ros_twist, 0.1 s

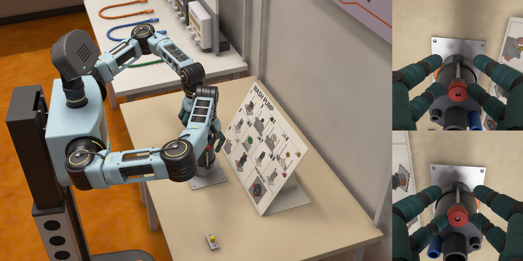R 461 -17 177, 0 0 -100, -97 -23 0, 33, tips 18 -25 131, 19 25 131, -19 24 131, -19 -18 130. L 434 124 177, -1 0 -100, 97 23 -1, 32, tips 19 25 131, 19 -24 131, -19 -25 131, -19 20 130. Base. Camera 275 -1283 1277, 9 78 -62, 99 -15 -4

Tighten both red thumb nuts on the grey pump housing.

right_twist: {linear: {x: 0.009, y: 0.005, z: -0.003}, angular: {x: 0.00, y: 0.01, z: 0.49}}
right_gripper: {position: 0.033}
right_thumb: {thumb_x: 0.000, thumb_y: 0.000, thumb_z: 0.000}
right_index: {index_x: 0.000, index_y: 0.000, index_z: 0.000}
right_middle: {middle_x: 0.000, middle_y: 0.000, middle_z: 0.000}
right_ring: {ring_x: 0.000, ring_y: -0.011, ring_z: 0.004}
left_twist: {linear: {x: -0.009, y: -0.001, z: -0.001}, angular: {x: 0.00, y: 0.00, z: 0.51}}
left_gripper: {position: 0.033}
left_thumb: {thumb_x: 0.000, thumb_y: 0.000, thumb_z: 0.000}
left_index: {index_x: 0.000, index_y: 0.000, index_z: 0.000}
left_middle: {middle_x: 0.000, middle_y: 0.000, middle_z: 0.000}
left_ring: {ring_x: 0.000, ring_y: 0.011, ring_z: 0.007}
cmd_vel: {linear: {x: 0.000, y: 0.000}, angular: {z: 0.00}}
